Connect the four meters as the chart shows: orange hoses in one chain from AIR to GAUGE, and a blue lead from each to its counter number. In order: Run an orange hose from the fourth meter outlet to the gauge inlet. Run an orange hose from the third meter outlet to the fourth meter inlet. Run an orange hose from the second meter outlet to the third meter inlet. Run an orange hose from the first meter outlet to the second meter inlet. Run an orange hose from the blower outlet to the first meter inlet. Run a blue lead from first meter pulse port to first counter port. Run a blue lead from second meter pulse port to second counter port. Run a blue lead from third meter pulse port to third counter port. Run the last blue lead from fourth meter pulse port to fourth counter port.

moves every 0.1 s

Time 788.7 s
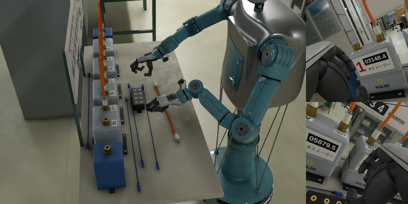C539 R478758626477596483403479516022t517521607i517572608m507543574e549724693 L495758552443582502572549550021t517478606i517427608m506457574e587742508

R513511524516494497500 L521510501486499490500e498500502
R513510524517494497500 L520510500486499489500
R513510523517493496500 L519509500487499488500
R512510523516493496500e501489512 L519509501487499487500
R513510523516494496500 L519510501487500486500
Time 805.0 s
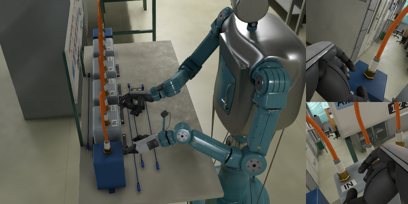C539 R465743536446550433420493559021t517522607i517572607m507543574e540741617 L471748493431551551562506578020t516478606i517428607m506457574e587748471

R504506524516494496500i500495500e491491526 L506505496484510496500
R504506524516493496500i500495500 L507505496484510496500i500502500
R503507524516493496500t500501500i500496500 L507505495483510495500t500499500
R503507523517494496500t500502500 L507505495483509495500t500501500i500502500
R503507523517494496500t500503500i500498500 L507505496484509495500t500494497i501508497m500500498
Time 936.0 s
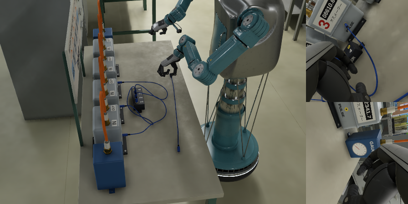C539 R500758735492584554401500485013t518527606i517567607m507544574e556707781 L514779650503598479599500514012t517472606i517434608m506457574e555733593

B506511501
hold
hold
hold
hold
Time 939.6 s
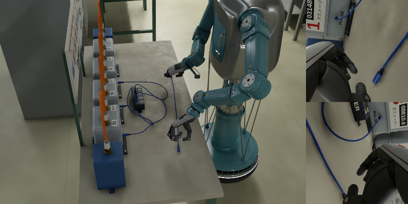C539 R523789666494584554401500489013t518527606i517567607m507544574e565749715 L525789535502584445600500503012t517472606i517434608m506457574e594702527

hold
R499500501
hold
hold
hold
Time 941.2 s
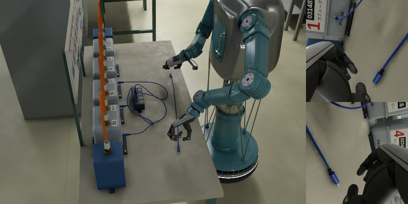C539 R521788685492584554401500487013t518527606i517567607m507544574e572749732 L525789535502584445600500503012t517472606i517434608m506457574e593702527

R498534498499500499500 L497534497500504500500
R498536498499499499500 L498535498500504500500
R499526499 L499525499
R500514500 L500514499
hold
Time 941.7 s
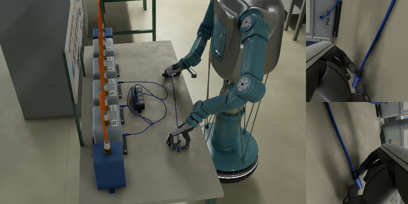C539 R520802685492584553401500486013t517528606i517566607m507544574e574750730 L523802534499584445600500499012t517472606i517435607m506457574e591709530

Ri500500501
Rt500502501i500498501 Lt501498501i500502501
Rt500504501i500496501 Lt501495501i501504501
hold
Rt501503500i501495500 Lt501496500i501505500
Rt501502500i501495500 Li500505500
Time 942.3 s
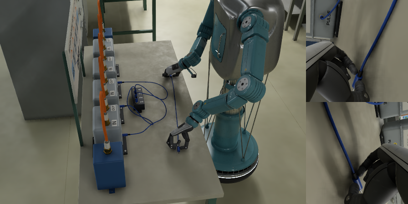C539 R520802685492585553401500486007t517531606i518563607m507544574e574750731 L523802534499584445600501499006t517468606i518438607m506457574e591709530

Rt501502500
Rt500502500i500496501 Lt500498500i500504501
Rt500502500i500496501 Lt501498500i501504501
Rt500503500i500496501 Lt501497500
Rt501501499i500498499 Lt501499499i500502499
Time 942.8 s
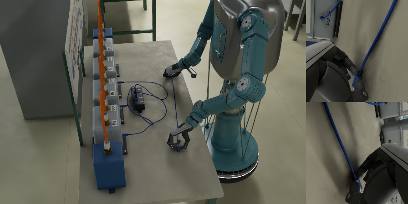C539 R520802684492585553401500486002t517534606i518558607m507544574e574750731 L523801534499584445600501499002t517466606i519442608m506457574e591709530

Rt502508496i502493496m500500498 Lt501492495i501508495m500500497
Rt502514492i503487492m500500497 Lt502486491i503514491
Rt502516491i503485491m500500497 Lt502484491i503515491m500500497
Rt502517491i503484491m500500497 Lt502483491i503516491m500500497
Rm500500497 Lm500500497
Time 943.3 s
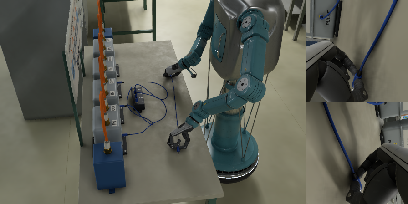C539 R520802685492585553401500486001t517535606i519558607m507544571e574750731 L523802534499584445600501499001t517465605i519442607m507457570e591709530

Rt502517490m500500497 Lm500500497
Rm500500497 Lm500500497
R501500500 L502501502500501498500
R500485495498501500500m500500497 L499486509496502493500m500500497
R497469489495501500500e494499498 L494471517493505487500
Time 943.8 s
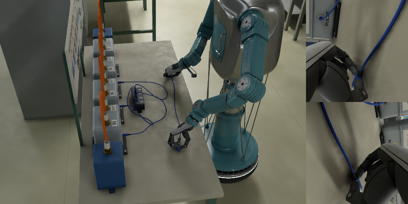C539 R520800684493585552401500486001t517535606i519557608m507544566e574750731 L523800535501583444600497498000t517465606i520443608m507456566e590708530

R493466488492502501500t502514492i502487492m500500497e492498499 L488467521492508485500
R491474490489503502500 L486475522493510485500t503483490i502516489m500499498
R489483491487504502500t502510494i501490494m500501498 L483484523494512485500t503485491i502515490
R487489492485504502500t501507496i499493495m500501498 L481489523496513486500t503489494i501511493m500499498e474499509
R486491492484504502500 L479491523497514487500t503493497i501508496m500499498e473497510
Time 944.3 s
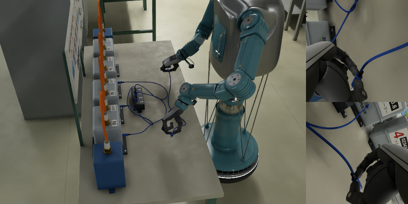C539 R515788677493594534400495493002t517535606i519557608m507545563e572749731 L516788546510574434593470481001t516465606i519443608m507455563e580706532

R486491492483504502500i501493496 L479490523498514487500m500499499
R485491492483505502500 L479490524500514487500
R485491492482505503500 L478490525501514488500t501492496i500508495
R485490491482505503500 L477489525503515489500i500508495
R485490491482505503500t501509496i501492495m500500501 L478489526504515490500t501490495i501510494m500500501
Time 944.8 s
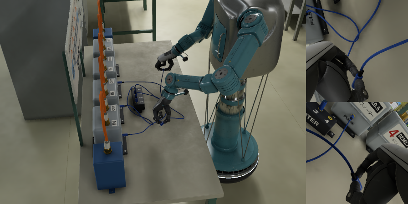C539 R508783672491600503401490504002t517534606i519557607m507545562e573749733 L504782559508572431576451458002t518466606i518443608m507455562e566704538

R485490491481505503500t501508497i501492496 L478489525505514492500t501491495i502508495
R485491491481505503500t501509496 L478489525506514494500t501490494i502509494
R484491491481505503500t501508496e500500504 L478488525508514495500t501488494i502511493
R484492491482505502500 L478488525509514497500t501486493i502513492
R485492491482505502500 L478489524510514499500t502484492i503514491
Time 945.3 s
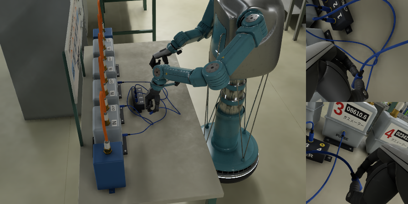C539 R500778666486595474402489515002t517534606i519557608m507545563e573749734 L493777571501579438558449436002t518465606i518443607m507455563e557702544

R485491491481505503500 L479489523510515501500t502483490i503516489
R486491491481505503500 L479488524511515503500
R486493492482505503500 L480489523511515504500t502482489i503517488
R486493491483504503500 L480490522511514505500
R486493491483504503500 L481490521511514506500e495498504
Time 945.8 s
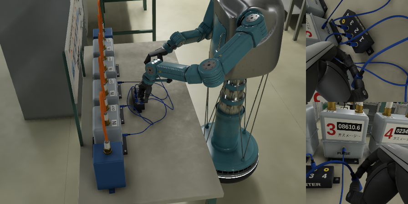C539 R491773660478579443404493528002t517534606i519557608m507545563e576750732 L480771586481589458538467413001t518465606i519443608m507455563e554701547

R487493491483505502500 L482490521511514508500t502483491i503516490
R487494492484505502500 L483491520511514509500t503482490i504517489
R486497492485504502500 L484492518510513510500t502486493i503514492m500500499
R485503492487504502500e495500496 L485493516510512511500t501490495i502510494
R482514493490503502500e489498497 L489495512510510513500t501491496i502509495
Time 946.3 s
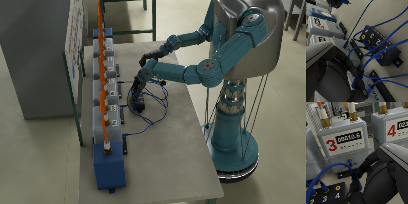C539 R483770654470560426407499536002t517534606i519557608m507545563e576751728 L470766597459589483518490402001t518465607i518443608m507455562e553703549

R480523494493502501500e488499492 L494498508509507514500
R486517496496501501500i501492495 L497499504506503510500t501489494i502510493
R495507499t502510495i502490494 L499500501502501504500t501491496i502509495
hold
Rt501508496i501492496 Li501509495m500500501
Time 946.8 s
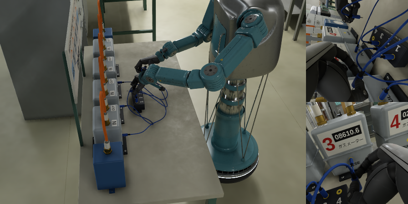C539 R478777652468554422407500538002t518534606i520557608m507545563e573751725 L468765599446584493513500401001t518465607i521443608m507455562e556707548

L500500500
hold
hold
hold
R490500485499500501500
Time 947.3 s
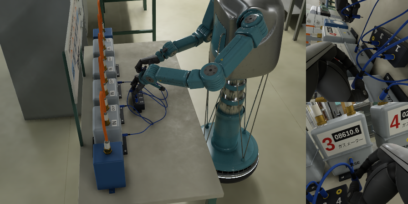C539 R478777652468554422407500538002t518534607i518557608m507545563e573751725 L468765599446584493513500401001t518465607i518443608m507455563e556707548

R480501470498500502500
R475502462498500503500t501509495i502492495
R477503465t501511494i502490494
R487510478499500501500t501513493i502488493e486493477
R496516493t502514492i503487492e493496492
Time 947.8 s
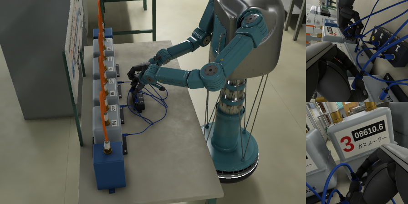C539 R468778636467551421407498538002t518534606i519557608m507545563e564748709 L468765599446584493513500401001t518465607i518443608m507455563e556707548

R500513500t502516491i503485490e498499499
Rt502512493i501489492m500500499
R500500500t501508496i502492495
hold
hold
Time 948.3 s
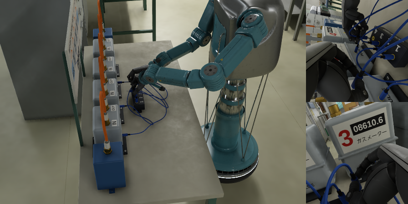C539 R468782636466551421407498538002t518534607i520557608m507545562e564748708 L468765599446584493513500401001t518465607i518443608m507455563e556707548

hold
R500501500
R501504500
R501507500
R501507501
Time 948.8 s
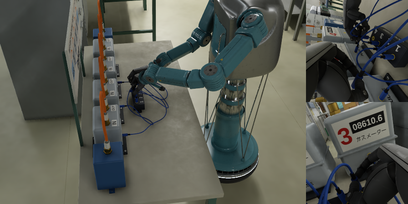C539 R468783637466551421407498538002t518534607i519557608m507545562e564748708 L468765599446584493513500401001t518465607i518443608m507455563e556707548

R500506500e499500500
R500505500e498499501
R500505500e498499501
Re499499500
hold
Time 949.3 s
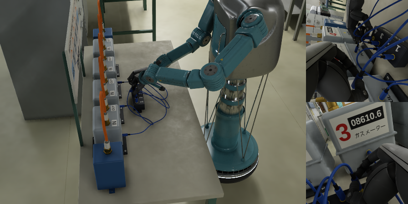C539 R468785637466551421407498538002t518534607i519557608m507545562e563748708 L468765599446584493513500401001t518465607i518443608m507455563e556707548

Rt501510495i501491495m500500501
Rt501512493i501490493
Rt502515491i503486491
R500502500t502519488i504483488
R500504501t503521486i505481486
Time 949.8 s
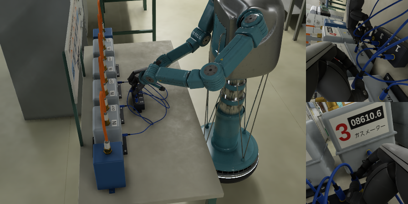C539 R468785637466551421407498538002t518534607i518557607m507545563e563748708 L468765599446584493513500401001t518465607i518443608m507455563e556707548

R500507501
R501511501e500500498
R502513501e501500498
R503515502e502500497
R504517502t500523485i504481488e502500496
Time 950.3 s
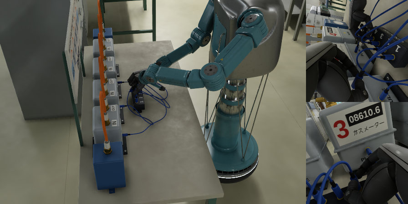C539 R468788637466550420407497538002t521534607i519557606m507545563e563747707 L468765599446584493513500401001t518465607i518443608m507455563e556707548

R504518503e503501495
R503514502e503501496
Re502501497
hold
Lt500492496i502509494
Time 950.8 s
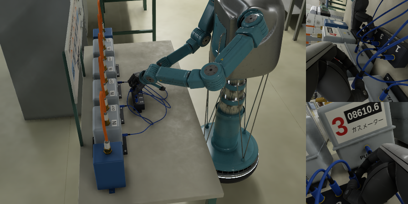C539 R468789637466549420407497538001t522535607i519557606m507545563e563747706 L468765600446584493513500401001t518465607i518443608m507455563e556707548

hold
R502509501
R501504500e498499503
R499500498e495499505
R498497497e495498504
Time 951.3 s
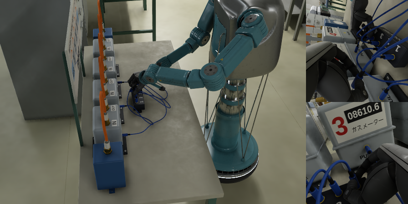C539 R468789637466551421407498538001t522535607i519557607m507545563e562747708 L468765599446584493513500401001t518465607i519443608m507455563e556707548

R498496497e496499502
Ri504480487e498498500
hold
hold
R499499497t500523484
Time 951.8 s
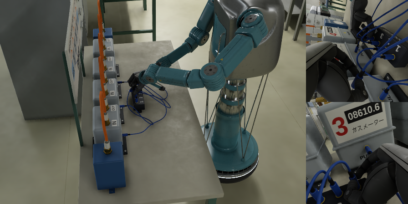C539 R468789637466551421408498538001t521535607i519556608m507545563e561747709 L468765599446584493513500401001t518465607i519443608m507455563e556707548

R499500497t499518489i503485490m500499502
Rt497506496i501497497m500499506
R499499498t496501499i499502500m499499510
R501496503t496494499i499509500m499500509
R504492512t496490501i498512500m500500503
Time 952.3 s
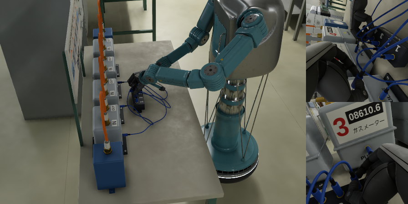C539 R468788637466551421407498538003t518534607i518560608m506543572e561747710 L468765599446584493513500401001t518465607i519443608m507455563e556707548

R508487522t498490502m500500502
R512481529t499496500i499503500
R515475535501500500500t500501499i500499500m500500502 L502498500
R516472538502499500500e506494553 L504495501
R516473537504499500500t501501499e503489553 L505494501
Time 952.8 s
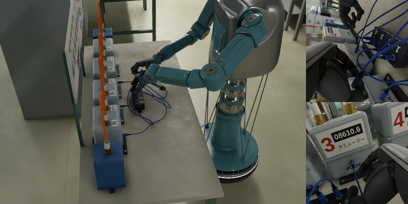C539 R474778653466552422408497538014t517527607i517567607m506543574e565747732 L469764600446584493513500401001t517465607i519443608m507455563e556706547

R514475536505498499500 L505494500
R513479534508497499500 L505495500
R511482533510497499500 L505495501
R510486531512497498500 L505495501
R509489530514496498500 L505494500
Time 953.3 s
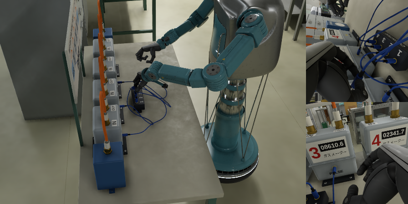C539 R481768671470565430406494534013t518527606i517567607m506544574e564738754 L471761600446584493513500401001t517465607i519443608m507455563e558705545

R508491528517496497500 L505494500
R507493526518496497500 L505495501
R507495525518495497500 L505495501
R507495526519495497500e490477519 L505495500
R508495526519495497500e490477517 L505495501
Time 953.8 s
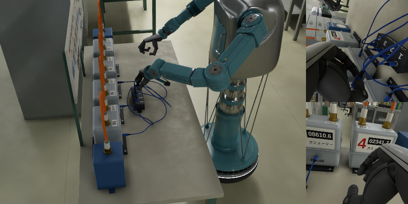C539 R485765687479585452403489523013t518527606i517567607m506544574e559727766 L474758600446584493513500401001t517465607i519443608m507455563e560703542

R507495526518496497500 L505495501
R507495525518496497500 L506494501
R508495525519495497500 L505494500
R508496525519495497500 L505494500
R507496525518496497500 L505495500
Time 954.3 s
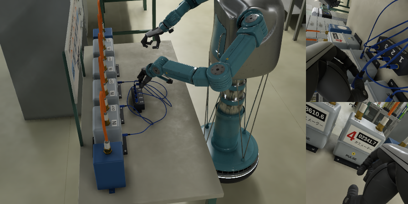C539 R490763701486597482401487511013t518527606i517567607m506544574e557717772 L477755601446584493513500401001t517465607i519443608m507455563e561702541

R507497525518496497500 L505494501
R508497525519495497500 L505494501
R508496525519495497500 L505494501
R508497525519496497500 L505495501
R507497525518496497500 L505495501
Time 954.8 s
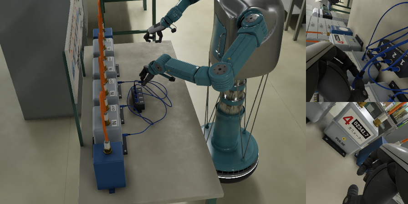C539 R494761716490598514400490499013t518527606i517567607m506544574e556712775 L479752601446584493513500401001t517465607i519443608m507455563e563700539

R508497525518496497500 L505495500
R508497525519496497500 L505495500
R508498525519496497500 L505494501
R508498525519496497500 L504494501
R508498524517496498500 L504495501
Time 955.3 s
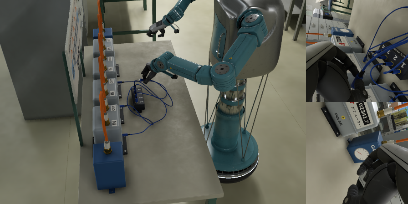C539 R497759729493590543401497490013t518527606i517567607m506544574e556708778 L482750601446584493513500401001t517465607i519443608m507455563e564699537

R505499515511497498500 L503497500
hold
hold
hold
R500500500
B500499500
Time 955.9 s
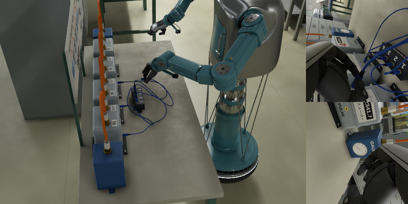C539 R499759735493584554401500486013t518527606i517567607m506544574e557707778 L483749601446584493513500401001t517465607i519443608m507455563e565699537

B502493500
B506483500
B510470500
B513459500
B516450501
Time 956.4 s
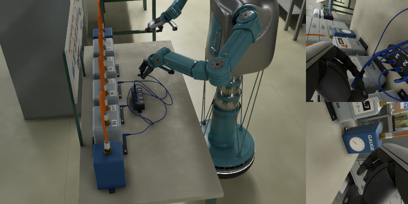C539 R494759746493584554401500486013t518527606i517567607m506544574e552707790 L477749612446584493513500401001t517465607i519443608m507455563e560699548

B518444501
B519441500
B519441500
B519444500
B517448501
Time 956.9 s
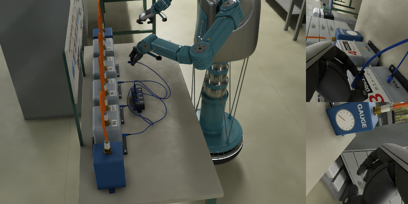C539 R479759776493584554401500486013t518527606i517567607m506544574e537707819 L463749642446584493513500401001t517465607i519443608m507455563e545699578

B515456501
B511465500
B507477500
B504489500
hold
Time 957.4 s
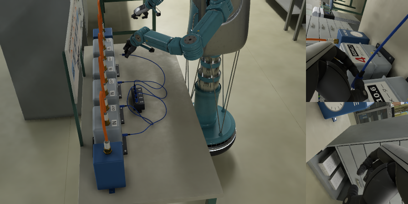C539 R471759792492584554401500486013t518527606i517567607m506544574e529707835 L455749658446584493513500401001t517465607i519443608m507455563e538699594

hold
hold
hold
hold
hold
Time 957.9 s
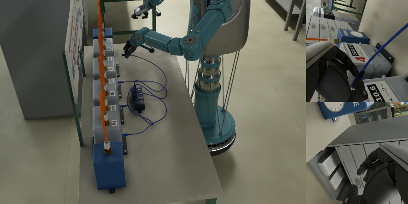C539 R472759791492584554401500486013t518527606i517567607m506544574e529707835 L455749658446584493513500401001t517465607i519443608m507455563e538699593

hold
hold
L507502522
L514504543
L515506552
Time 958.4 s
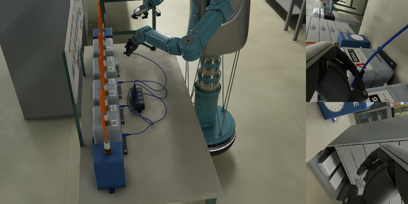C539 R472759791492584554401500486013t518527606i517567607m506544574e529707835 L458750666446584493513500401001t517465607i519443608m507455563e535701596

L511509549
L505513544
L499517539
L491522533
L485526528t501491496i502511493
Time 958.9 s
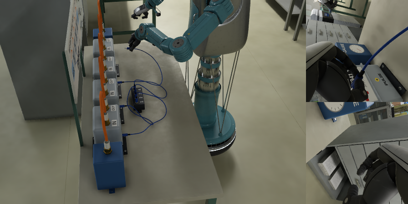C539 R472759791492584554401500486013t518527606i517567607m506544574e529707835 L459757689446584493513500401001t517465607i519443608m507455563e526711609

L478531523t501489495i502512492
L475532518t501487493i502514490
L483521510t502486493i502515489
Lt502484491i501516487
L499500500t503485492i502516488
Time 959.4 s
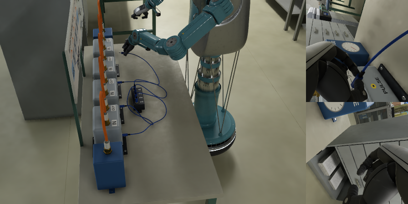C539 R471759791492584554401500486013t518527606i517567607m506544574e529707835 L450769696446584493513500401001t517465607i519443608m507455563e521716621

Lt502489494i502512491m500500499
Lt502492496i502509493
Lt501492496
L500500499
Li501509494
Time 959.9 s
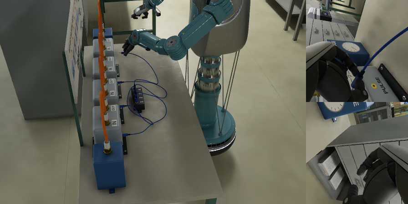C539 R472759791492584554401500486013t518527606i517567607m506544574e529707835 L450769696446584493513500401001t518466607i519443608m507455562e521716621

L499503500500500499500
L496516504501499495500
L493529508501497491500
L491534509501497491500
L491530508501498492500t501490495i502511493m500500501
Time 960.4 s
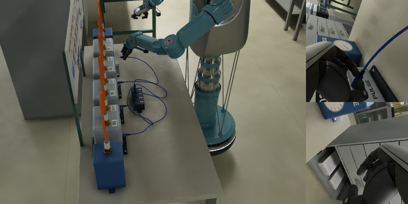C539 R472759791492584554401500486013t518527606i517567607m506544574e529707835 L448779699455589492516500401001t518466607i519443608m507455562e519717628

L491524506501499495500t501488494i502512492
L491518504500499498500t501486493i500514490
L494510502t502491496i497510493m500500499
L498503501500500500500t503492497i501509494m500500499
L500500500
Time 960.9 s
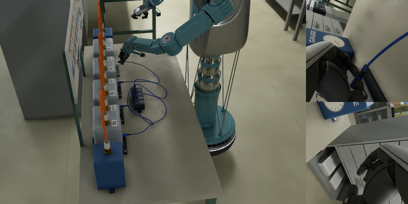C539 R472759791492584554401500486013t518527606i517567607m506544574e529707835 L445787701459591493517500402001t517466607i519444608m507455562e517719636

hold
hold
L499501500500500499500
L498501501500501497500
L496500501
